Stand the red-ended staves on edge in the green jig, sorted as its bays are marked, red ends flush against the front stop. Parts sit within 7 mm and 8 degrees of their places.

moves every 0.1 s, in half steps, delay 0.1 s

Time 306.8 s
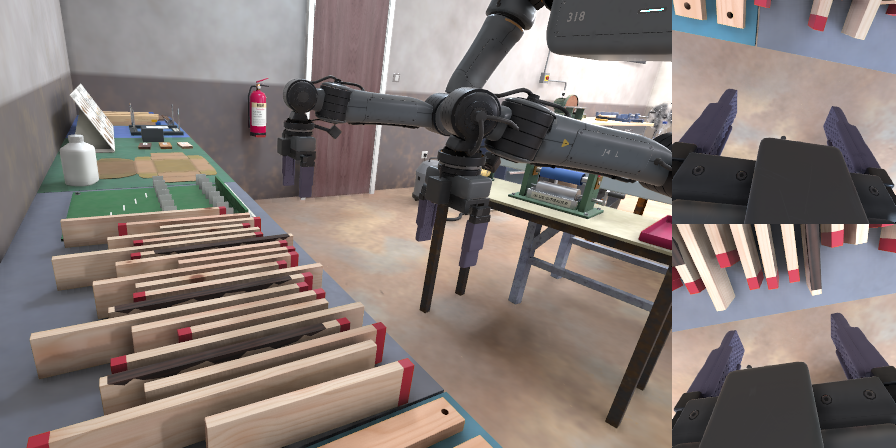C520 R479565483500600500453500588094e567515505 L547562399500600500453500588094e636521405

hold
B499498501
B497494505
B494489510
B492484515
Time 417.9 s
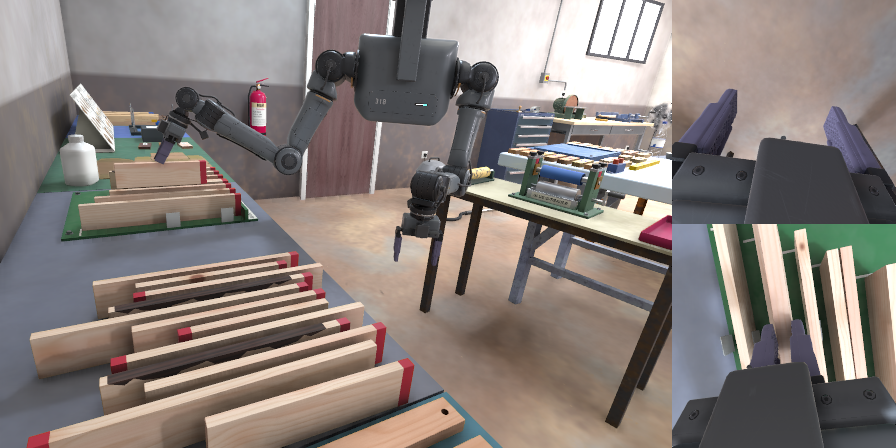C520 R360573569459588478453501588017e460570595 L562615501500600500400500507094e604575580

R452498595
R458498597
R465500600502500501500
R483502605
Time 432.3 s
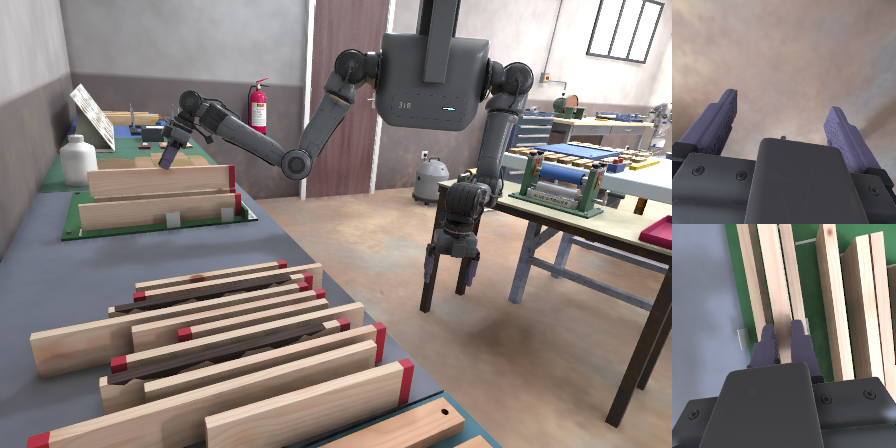C520 R368575558459588478453500588017e471568567 L578615474500600500400500507094e620575553

hold
R501514498
R502530501499500502500
R503536503
R503536503499500502500
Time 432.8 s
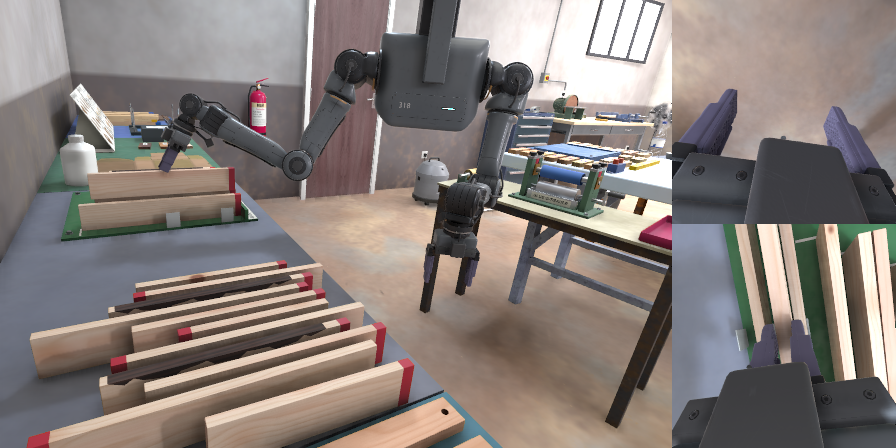C520 R368579558458588478453500588017e473568566 L578615474500600500400500507094e620575553

R503550503
R505562504499500502500
R507554505
R507536505
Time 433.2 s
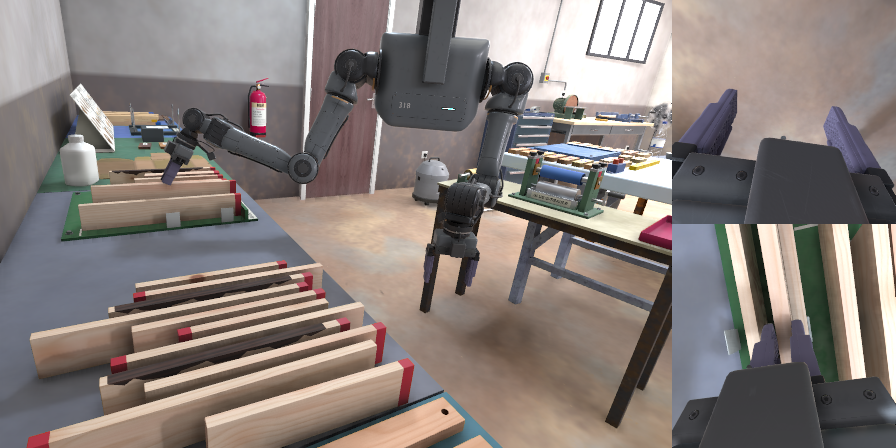C520 R369590558457587477453500588017e478570564 L578615474500600500400500507094e620575553

R503520503
R502512501
R502506501
hold
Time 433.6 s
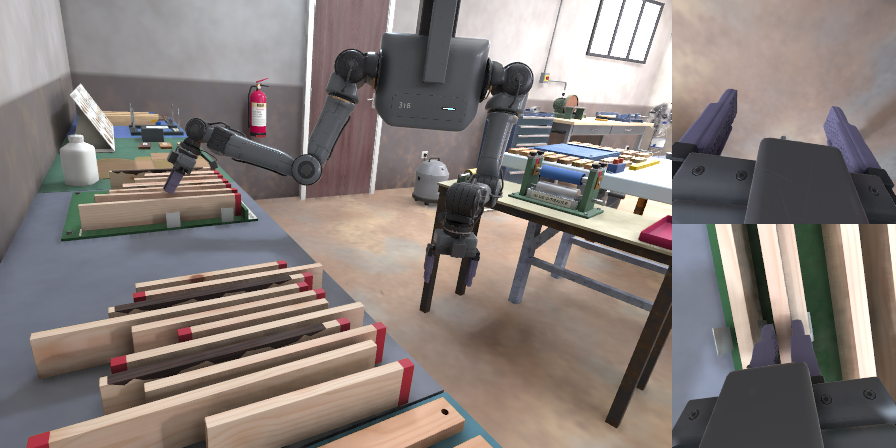C520 R370596559457587477453500588017e481571563 L578615474500600500400500507094e620575553

hold
R500498500
hold
R500500500500500500510
R500500500500500500503
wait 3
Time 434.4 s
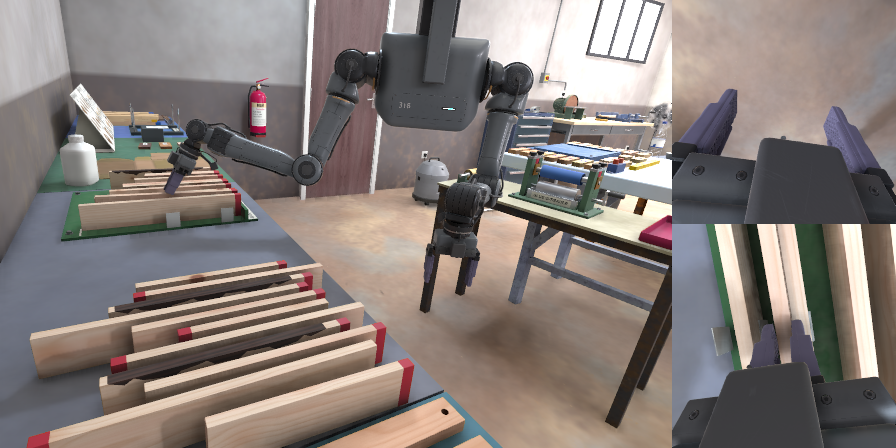C520 R370596559457587477453500588017e481571563 L578615474500600500400500507094e620575553

hold
hold
hold
R506488502500500500506
R513478500
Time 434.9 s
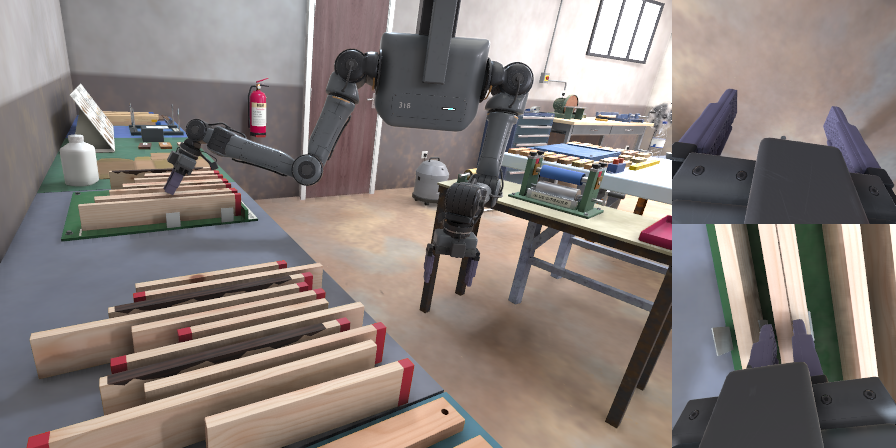C520 R370596559457587477453500588020e481571563 L578615474500600500400500507094e620575553

R522474487
R531476467
R547486443
R558496423
